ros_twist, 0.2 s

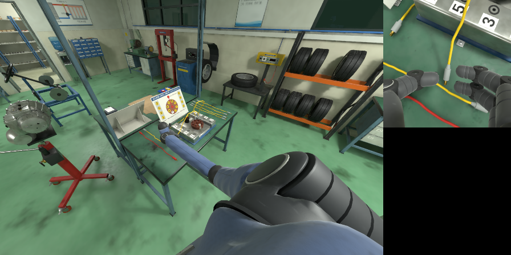R 889 -468 901, 27 -38 -88, -83 -55 -2, 26, tips 0 -25 158, 15 23 160, -15 23 160. Base. Head -40 39. Camera 122 -61 1735, 59 -49 -64, -64 -77 0

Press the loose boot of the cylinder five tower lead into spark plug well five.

twist: {linear: {x: 0.017, y: -0.034, z: -0.149}, angular: {x: 0.53, y: 0.29, z: -0.35}}
gripper: {position: 0.026}
thumb: {thumb_x: 0.000, thumb_y: 0.000, thumb_z: 0.000}
index: {index_x: 0.000, index_y: 0.000, index_z: 0.000}
middle: {middle_x: 0.000, middle_y: 0.000, middle_z: 0.000}
cmd_vel: {linear: {x: 0.000, y: 0.000}, angular: {z: 0.00}}
head: {pan: 0.00, tilt: 0.00}
